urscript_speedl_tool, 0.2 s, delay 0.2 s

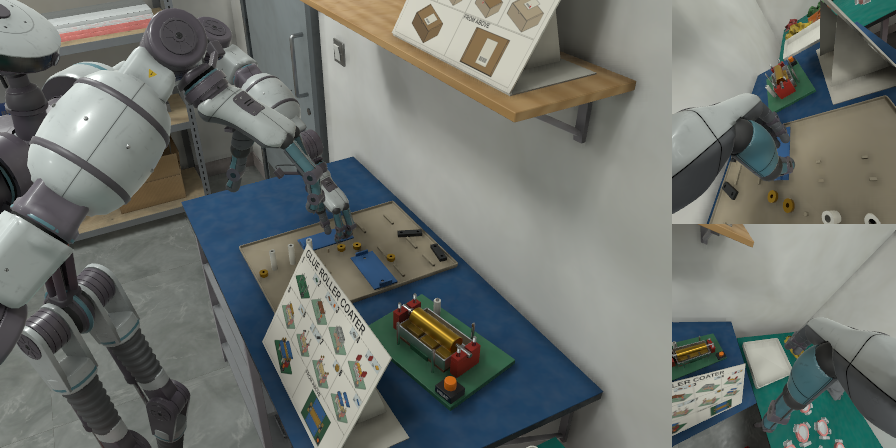R -125 473 810, 0 100 1, 93 0 -38, 119, tips 21 -14 152, 30 130 154, 6 130 155. L -66 978 1418, 2 100 -1, -70 2 72, 28, tips 21 -34 153, 30 -82 155, 6 -83 155. Base. Camera 1118, -3 56 83, 100 6 0

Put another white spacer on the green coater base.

speedl(in_tool([0.000, 0.000, 0.000, 0.00, 0.00, 0.00]), a=5) # right
rq_move(0) # right
set_thumb([0.000, 0.000, 0.000]) # right
set_index([0.000, 0.000, 0.000]) # right
set_middle([0.000, 0.000, 0.000]) # right
speedl(in_tool([0.011, 0.155, 0.023, -0.02, 0.04, 0.02]), a=5) # left
rq_move(195) # left
set_thumb([0.000, 0.000, 0.000]) # left
set_index([0.000, 0.000, 0.000]) # left
set_middle([0.000, 0.000, 0.000]) # left
set_base([0.000, 0.000, 0.00])
